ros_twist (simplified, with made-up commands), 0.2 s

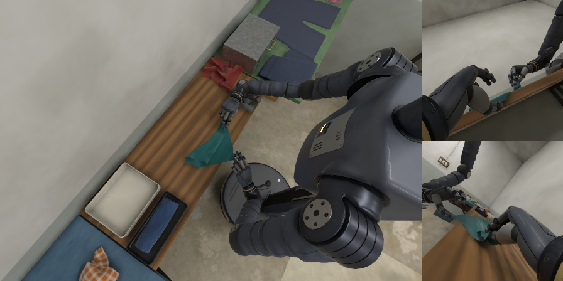R 422 -84 43, -2 74 -67, -3 67 74, 0, tips 13 42 125, 25 46 124, 6 51 127, -10 43 56, -22 42 51. L 294 26 12, 87 -47 -17, -15 8 -99, 51, tips 15 -14 124, 24 -80 125, 6 -80 125, -10 -41 66, -22 -39 60. Base. Camera 308 346 876, 14 -35 -92, -85 -51 7

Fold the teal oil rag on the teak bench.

right_twist: {linear: {x: 0.000, y: 0.000, z: 0.000}, angular: {x: 0.00, y: 0.00, z: 0.00}}
right_gripper: {position: 0.000}
right_thumb: {thumb_x: 0.000, thumb_y: 0.000, thumb_z: 0.000}
right_index: {index_x: 0.000, index_y: 0.000, index_z: 0.000}
right_middle: {middle_x: 0.000, middle_y: 0.000, middle_z: 0.000}
right_ring: {ring_x: 0.000, ring_y: 0.000, ring_z: 0.000}
right_little: {little_x: 0.000, little_y: 0.000, little_z: 0.000}
left_twist: {linear: {x: -0.002, y: -0.001, z: 0.010}, angular: {x: 0.00, y: 0.00, z: 0.00}}
left_gripper: {position: 0.056}
left_thumb: {thumb_x: 0.000, thumb_y: 0.000, thumb_z: 0.000}
left_index: {index_x: 0.000, index_y: -0.005, index_z: 0.000}
left_middle: {middle_x: 0.000, middle_y: -0.005, middle_z: 0.000}
left_ring: {ring_x: 0.000, ring_y: 0.000, ring_z: 0.000}
left_little: {little_x: 0.000, little_y: 0.000, little_z: 0.000}
cmd_vel: {linear: {x: 0.000, y: 0.000}, angular: {z: 0.00}}
